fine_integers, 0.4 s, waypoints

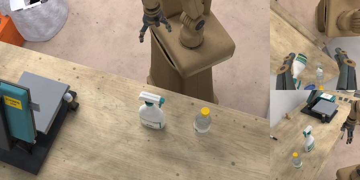R 130 -210 271, 7 1 -100, 0 100 1, 100, tips 0 -58 123, 10 57 124, -10 57 124. Camera 807 -480 1278, -44 9 -89, 40 91 -11
13023,-20969,27146,-14,30729,82,10000,0,-5779,12283,967,5661,12379,-967,5660,12379

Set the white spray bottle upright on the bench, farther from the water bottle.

16174,-23914,26019,-157,28259,229,7185,0,-4521,12246,967,3902,12352,-967,3902,12352
